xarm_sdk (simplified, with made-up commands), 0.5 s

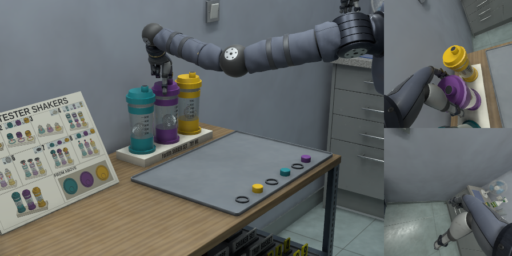R 589 -31 449, 0 0 -100, 100 0 0, 96, tips 15 -12 123, 21 106 124, 4 106 125, -13 107 122, -28 104 102. L 544 655 222, -1 0 -100, -93 36 1, 91, tips 23 7 125, 22 -98 126, 5 -98 125, -10 -42 56, -22 -42 51. Base. Camera -1439 1007 738, 93 -21 -31, -22 -98 0
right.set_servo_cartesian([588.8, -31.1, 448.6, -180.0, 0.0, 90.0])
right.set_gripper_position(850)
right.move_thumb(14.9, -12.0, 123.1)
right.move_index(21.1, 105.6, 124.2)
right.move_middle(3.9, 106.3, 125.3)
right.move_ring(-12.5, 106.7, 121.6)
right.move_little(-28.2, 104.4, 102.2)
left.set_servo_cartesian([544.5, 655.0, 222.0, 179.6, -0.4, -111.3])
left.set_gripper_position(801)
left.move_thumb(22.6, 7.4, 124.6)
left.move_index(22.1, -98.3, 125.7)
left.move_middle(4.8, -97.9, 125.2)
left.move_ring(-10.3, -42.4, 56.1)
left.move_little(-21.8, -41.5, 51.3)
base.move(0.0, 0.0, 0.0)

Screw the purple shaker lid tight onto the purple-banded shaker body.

right.set_servo_cartesian([588.5, -30.9, 449.0, -180.0, 0.0, 90.0])
left.set_servo_cartesian([544.3, 656.3, 233.2, 179.6, -0.2, -94.8])
left.set_gripper_position(850)
left.move_thumb(22.6, 9.4, 123.6)
left.move_index(22.2, -103.9, 125.6)
left.move_middle(4.9, -102.7, 125.4)
left.move_ring(-9.9, -41.3, 56.0)
left.move_little(-21.4, -41.4, 51.6)
base.move(0.0, 0.1, 0.0)
